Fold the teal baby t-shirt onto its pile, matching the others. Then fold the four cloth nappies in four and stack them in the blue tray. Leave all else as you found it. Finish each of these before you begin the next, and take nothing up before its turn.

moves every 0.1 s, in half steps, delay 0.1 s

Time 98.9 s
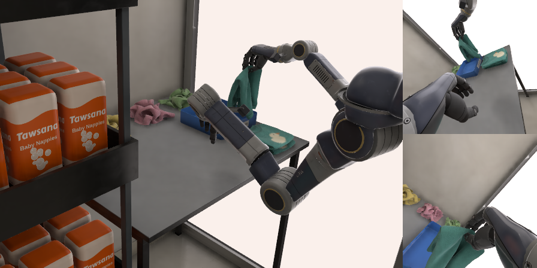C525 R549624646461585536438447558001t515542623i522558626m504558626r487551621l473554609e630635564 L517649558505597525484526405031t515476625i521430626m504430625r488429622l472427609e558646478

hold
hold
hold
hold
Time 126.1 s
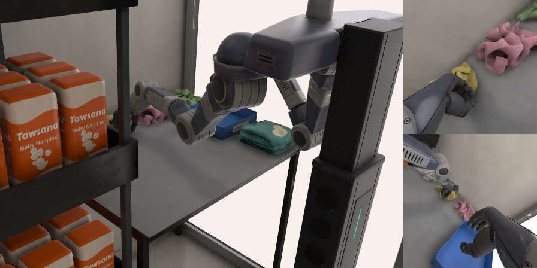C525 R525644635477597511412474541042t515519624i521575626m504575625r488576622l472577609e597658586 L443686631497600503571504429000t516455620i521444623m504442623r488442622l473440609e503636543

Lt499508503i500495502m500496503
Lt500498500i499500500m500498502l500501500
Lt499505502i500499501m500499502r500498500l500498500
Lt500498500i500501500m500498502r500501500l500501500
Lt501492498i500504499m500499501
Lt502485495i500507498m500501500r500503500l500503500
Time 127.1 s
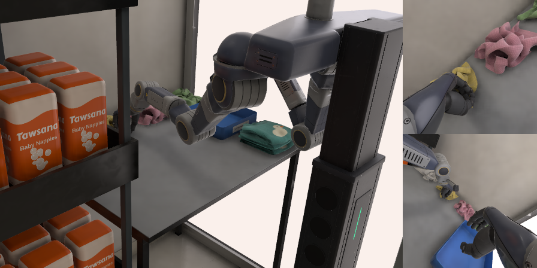C525 R525644635477597511412474541042t515519624i521575626m504575625r488576622l472577609e597658586 L443686631497600503571504429000t516453621i521444624m504443623r488445622l472443609e503636543

Lt500506502i500499500m500496502r500501500l500502500
Lt501493498i500504499m500499501r500503500l500504500
Lt500497501i500504501m500502502r500506500l500506500
Li500503501m500501502r500506500l500506500
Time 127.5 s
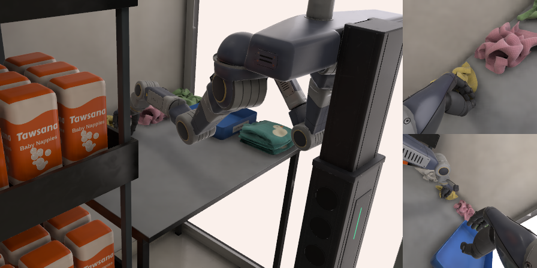C525 R525644635477597511413474541042t515519624i521575626m504575625r488576622l472577609e597658585 L443685631497600503571504429000t515459623i521445625m504444623r488445622l472444609e503636543

Lt500499501i500506499m500502501r500506500l501505500
Lt500495500i500507498m500503501
hold
Lm500503501
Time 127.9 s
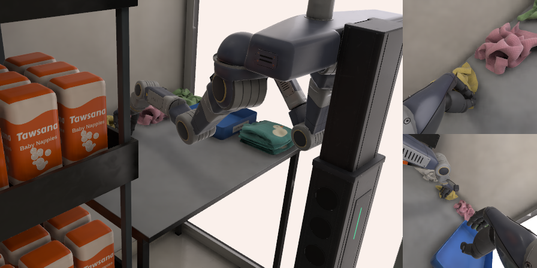C525 R525644635477597511413474541042t515519624i521575626m504575625r488576622l472577609e597658585 L443685631497600503571504429000t514458625i522450626m504447624r488452622l473450610e503636543

Lm500504501
hold
Lt501492498i499505498m500499500
Lt502484495i498509497m500500499
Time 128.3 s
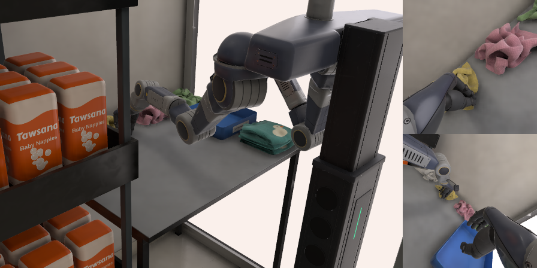C525 R525644635477597511413474541042t515519624i521575626m504575625r488576622l472577609e597658585 L443685631497600503571504429000t514458626i522449626m504452625r488453622l473451609e503635543

Lt503476491i498513495m500502498
Lt503475490i498515494m500504498
hold
hold
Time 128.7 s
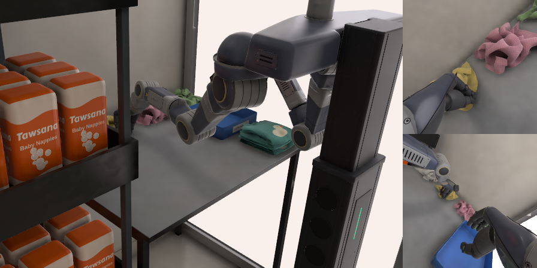C525 R525644635477597511413474541042t515519624i521575626m504575625r488576622l472577609e597658586 L443685631497600503571504429000t514453624i524450625m504451624r488453622l473451609e503636543

Li495512495
hold
hold
hold
Lt504481492
hold
R498500498
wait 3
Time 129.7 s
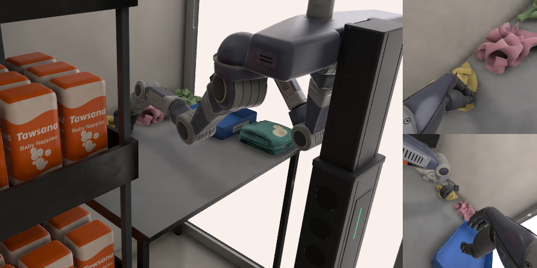C525 R525644635476597511413474541042t515519624i521575626m504575625r488576622l472577609e597658586 L443685631497600503571504429000t513451624i522451625m504451624r488453622l473451609e503636543

L507492487502500502500
L514476479506500505500
L516462477507500507500
R502498496500500500500 L516458477505500507500
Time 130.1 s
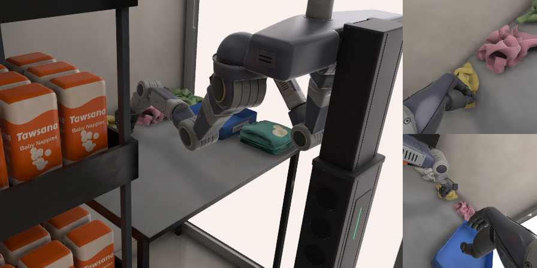C525 R525644635477597511412474541042t515519624i521575626m504575625r488576622l472577609e597658586 L444682628495600505571507430000t513451624i522451625m504451624r488453622l473451609e505639541

L516460479505500507500
L514464481506500505500
L509478489504500502500t502505501i499499500m500498501r500496500l500497500
Lt502506501l500496500
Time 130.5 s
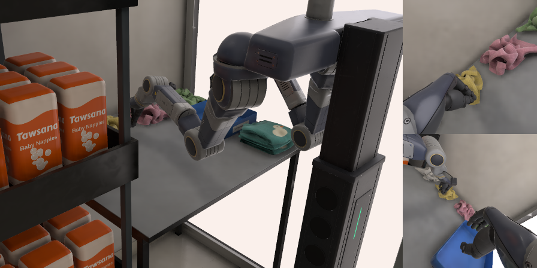C525 R525644635477597511412474541042t515519624i521575626m504575625r488576622l472577609e597658585 L447674625490599510570514430000t513451624i522451625m504451624r488453622l473451609e509644536

L500498498
Lt501504500i500499500m500497502
Lm499497502
Lt500503500
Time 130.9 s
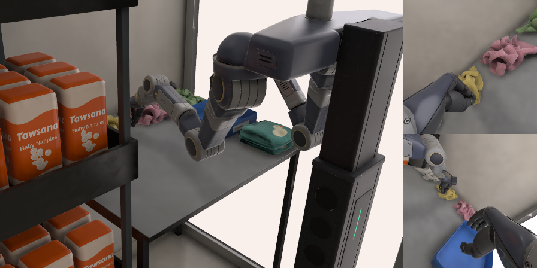C525 R525644635477597511412474541042t515519624i521575626m504575625r488576622l472577609e597658585 L447674625490599510570514430000t513454624i522450625m504451624r488449622l473447609e510645536

L500498498t500503500i501498501
L498498498
Lt500502500m499496502
Lt500502500
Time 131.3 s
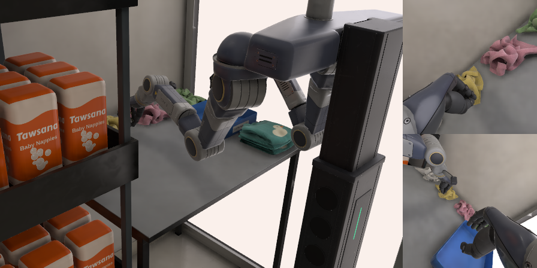C525 R525644635477597511412474541042t515519624i521575626m504575625r488576622l472577609e597658585 L447674625490599510570514430000t513455623i523450626m503451625r488449622l473447609e510645536

hold
Lt500500499
Lt501499499i500500499m500501499
hold
L500502498496500496500t501502501i501496501m500499500r500498500l500498500
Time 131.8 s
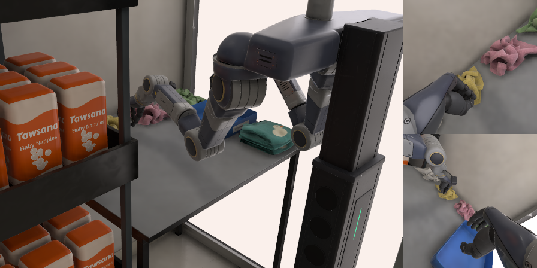C525 R525644635477597511412474541042t515519624i521575626m504575625r488576622l472577609e597658585 L447674625490599510570514430000t513456622i523449626m502448626r488449622l473447609e509645536

L498506496493500493500t501507501i502492501m500495500r500494500l500495500
L496508496493500493500t501511501i502487502m499491501r500492499l500492500
L498508496493500493500t501508501i501491500m501494500r500494500l500495500
L498506496493500493500t501508501i500493499m501493500r500493500l500494500
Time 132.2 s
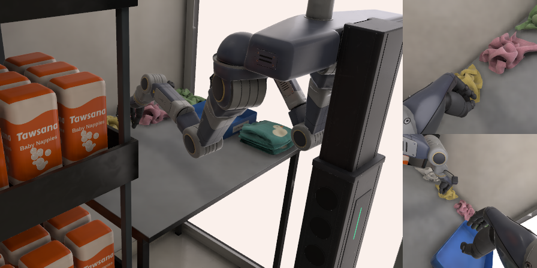C525 R525644635477597511412474541042t515519624i521575626m504575625r488576622l472577609e597658585 L447675624494600505571508430002t513463623i523447626m502444626r488444622l473442609e508643537

L496506496493500493500t501503500i499495498m501497499r500496500
L496508496493500491500t501506500i499492499m501494499r500494500l500493500
L498508496493500491500i498493500m501496500r500495500
L498508496493500493500t500506500i499493500m501494500r500494500l500494500
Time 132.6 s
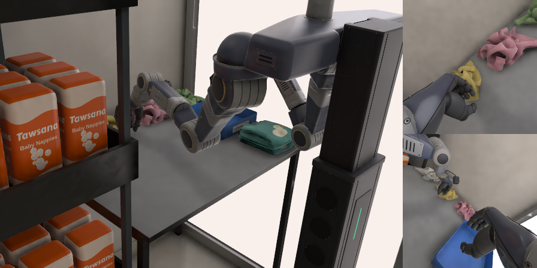C525 R525644635477597511412474541042t515519624i521575626m504575625r488576622l472577609e597658585 L446677624500600500571500429017t514470624i523438625m503437625r488437621l473436610e506640540

L498506496493500493500t501505501i499495500m500495500r500494500l500494500
L498506496493500493500t501504501i499496500m500495500r500495500l500495500
L498508496495500493500
L498514496t500501500
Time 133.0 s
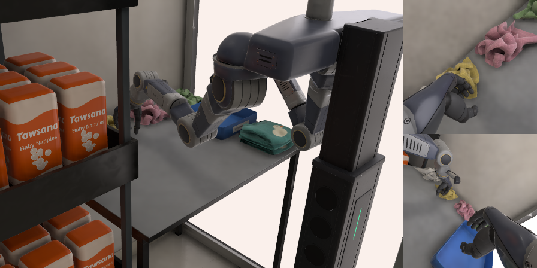C525 R525644635477597511412474541042t515519624i521575626m504575625r488576622l472577609e597658585 L446679623506600494570492430031t515476624i521431625m504430625r488430622l473428610e504637542

L498516498i500499500
L500516498
L500516498
L500516498
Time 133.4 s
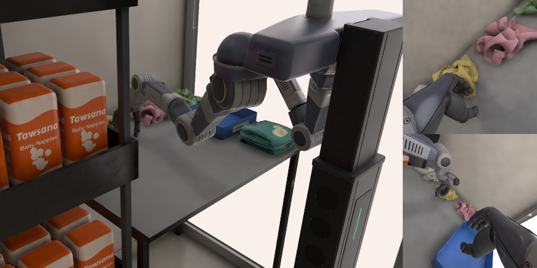C525 R525644635477597511412474541042t515519624i521575626m504575625r488576622l472577609e597658585 L446683623508599493570490430033t515477625i521429625m504429625r488429622l473427610e503636543

L500514498
hold
L505506492
L514506481
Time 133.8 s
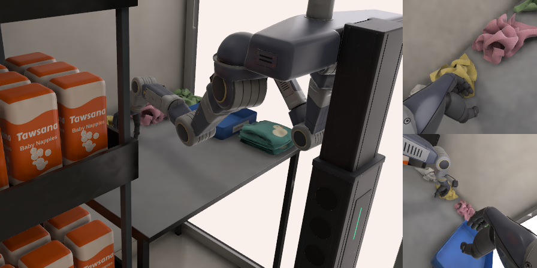C525 R525644635477597511412474541042t515519624i521575626m504575625r488576622l472577609e597658585 L446685623507600493570490430032t515477624i521430625m504429625r488429622l473427610e503636542

L521506472
L525506466i500499500
L526506464
L526506464
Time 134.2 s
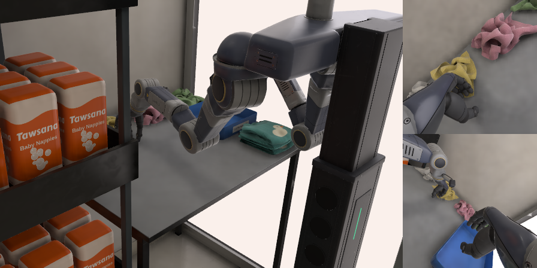C525 R525644635477597511412474541042t515519624i521575626m504575625r488576622l472577609e597658585 L449685619507600494570491430033t515477624i521429625m504429625r488429622l473427610e506641538

L525506466m500501500
L523506466
L523506466
L526506464i501499501
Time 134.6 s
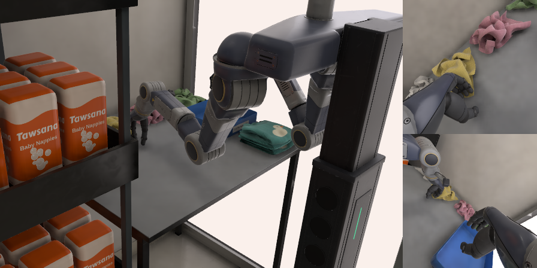C525 R525644635477597511412474541042t515519624i521575626m504575625r488576622l472577609e597658585 L454685613507600494571491430033t515477624i521429625m504429625r488429622l473427610e510647533

L526506464
L523506466
L523508466i500501500
L525508466
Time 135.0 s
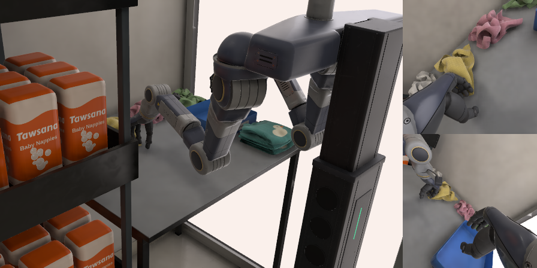C525 R525644635477597511412474541042t515519624i521575626m504575625r488576622l472577609e597658586 L458685606506600494571491430034t515477624i522427626m504429625r488429622l473427610e514651527

L523504470498502500500i499502500
L512490483502502504500
L500476496505500507500i499502500
L494468503509500509500
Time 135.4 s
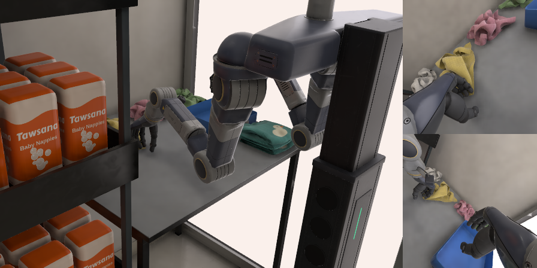C525 R525644635477597511412474541042t515519624i521575626m504575625r488576622l472577609e597658586 L462684601505600495570493429033t515477624i521429626m504429625r488429622l473427610e517654521

L496470504509500507500i500500499
L498482502
hold
L500498498
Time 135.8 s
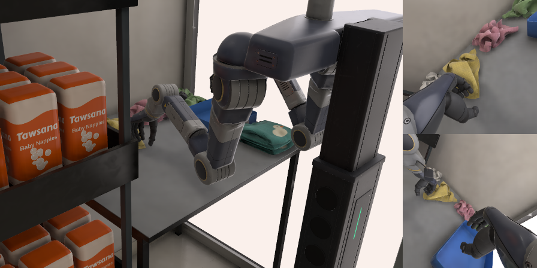C525 R525644635477597511412474541042t515519624i521575626m504575625r488576622l472577609e597658586 L461679602500600500570500429033t515477624i521430625m504429625r488429622l473427610e517655521

hold
L498498502e505498509
L487498513502496502500
L478498524502494502500
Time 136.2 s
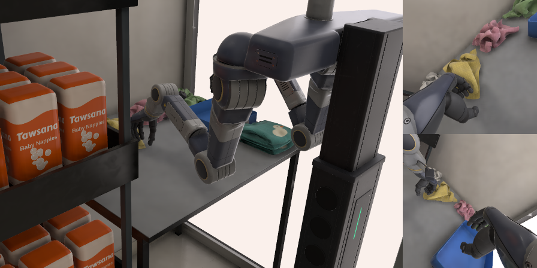C525 R525644635477597511412474541042t515519624i521575626m504575625r488576622l472577609e597658586 L460678603500600500571500429033t515477624i521429625m504429625r488429622l473427610e517654521

L471498527502494502500
L471498527502494502500t500499500i500501501r500501500
L473498526502494502500
L478500522502494502500i500501500
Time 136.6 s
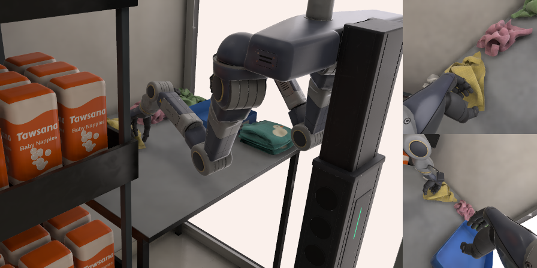C525 R525644635477597511412474541042t515519624i521575626m504575625r488576622l472577609e597658586 L454678609499600501574502433032t515477624i521429626m504429625r488429622l473427610e515651527

L487510511
L496518502
L500522498
L502522498
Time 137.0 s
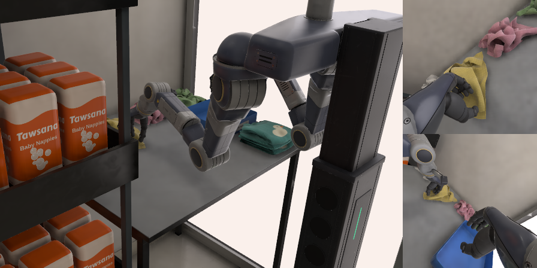C525 R525644635477597511412474541042t515519624i521575626m504575625r488576622l472577609e597658586 L451681612498600502575502434031t515476624i521430625m504429625r488430622l473427610e513649530

L502522498
L502518498
L500510498
hold
